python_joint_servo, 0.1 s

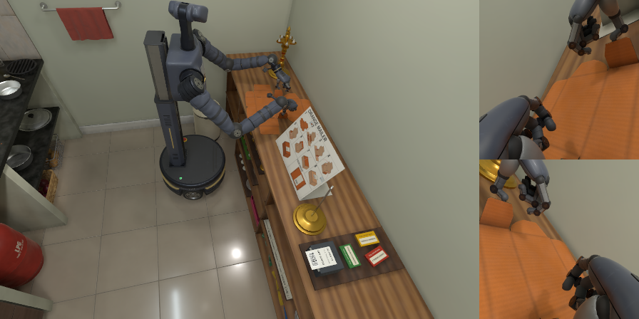R joints 41 13 -30 80 44 -64 -17, 653 -45 62, 15 15 -98, 70 68 21, 26, tips 17 19 106, 16 76 107, 6 44 75, -10 40 66, -21 39 60. L joints 39 22 -20 79 56 -68 -31, 656 161 62, 15 -15 -98, -68 70 -21, 26, tips 18 -18 106, 16 -76 107, 6 -43 75, -10 -40 66, -21 -39 59. Torso joints 627. Base. Camera 189 -1263 1186, 9 59 -80, 100 -6 7
right.servo_j([0.722, 0.220, -0.521, 1.399, 0.766, -1.112, -0.293])
right.gripper.move(0.026)
right.move_thumb(0.017, 0.019, 0.106)
right.move_index(0.016, 0.076, 0.107)
right.move_middle(0.006, 0.044, 0.075)
right.move_ring(-0.010, 0.040, 0.066)
right.move_little(-0.021, 0.039, 0.060)
left.servo_j([0.677, 0.377, -0.346, 1.383, 0.971, -1.181, -0.548])
left.gripper.move(0.026)
left.move_thumb(0.018, -0.018, 0.106)
left.move_index(0.016, -0.076, 0.107)
left.move_middle(0.006, -0.043, 0.075)
left.move_ring(-0.010, -0.040, 0.066)
left.move_little(-0.021, -0.039, 0.059)
torso.move(0.627)
base.move(0.000, 0.000, 0.000)

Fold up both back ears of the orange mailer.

right.servo_j([0.758, 0.210, -0.617, 1.358, 0.762, -1.052, -0.225])
right.gripper.move(0.027)
right.move_thumb(0.018, 0.018, 0.106)
right.move_middle(0.006, 0.044, 0.074)
right.move_little(-0.021, 0.040, 0.060)
left.servo_j([0.674, 0.327, -0.369, 1.373, 0.920, -1.159, -0.519])
left.gripper.move(0.028)
left.move_thumb(0.019, -0.018, 0.106)
left.move_middle(0.006, -0.044, 0.074)
left.move_ring(-0.011, -0.040, 0.066)
left.move_little(-0.021, -0.039, 0.060)
torso.move(0.625)
